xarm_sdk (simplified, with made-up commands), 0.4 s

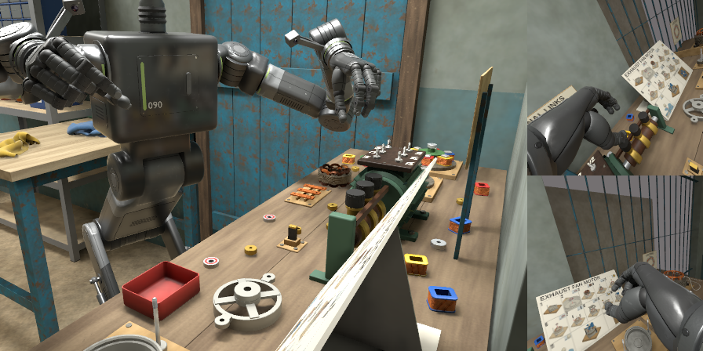R 485 -273 346, 67 53 -52, 74 -52 42, 13, tips 16 25 124, 16 64 124, 6 43 73, -10 40 65, -21 39 59. L 497 174 280, 32 -26 -91, -90 21 -38, 42, tips 15 -18 124, 24 -75 125, 6 -75 125, -10 -40 66, -21 -39 59. Camera 1002 -451 414, -74 60 -32, 63 78 1
right.set_servo_cartesian([485.4, -272.7, 345.7, 140.8, -47.8, 86.2])
right.set_gripper_position(119)
right.move_thumb(15.7, 25.3, 123.6)
right.move_index(16.1, 64.3, 124.4)
right.move_middle(6.4, 43.2, 73.4)
right.move_ring(-10.0, 40.5, 65.4)
right.move_little(-21.2, 39.1, 59.3)
left.set_servo_cartesian([497.3, 174.5, 280.1, -157.2, -9.8, -107.2])
left.set_gripper_position(371)
left.move_thumb(15.2, -18.2, 124.2)
left.move_index(23.7, -74.9, 125.3)
left.move_middle(6.1, -75.3, 125.2)
left.move_ring(-10.1, -40.0, 65.6)
left.move_little(-21.1, -39.0, 59.5)

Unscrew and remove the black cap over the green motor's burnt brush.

right.set_servo_cartesian([497.2, -225.2, 302.6, 146.5, -30.6, 100.9])
right.set_gripper_position(120)
right.move_thumb(15.6, 25.3, 124.6)
right.move_index(15.4, 68.7, 125.2)
right.move_middle(6.4, 43.2, 74.5)
right.move_ring(-9.9, 40.6, 66.3)
right.move_little(-21.1, 39.1, 60.0)
left.set_servo_cartesian([518.1, 156.1, 224.7, -171.0, 0.4, -116.8])
left.set_gripper_position(387)
left.move_thumb(15.3, -17.6, 124.0)
left.move_index(23.4, -76.4, 124.9)
left.move_middle(6.0, -76.4, 124.9)
left.move_little(-20.8, -39.1, 59.8)
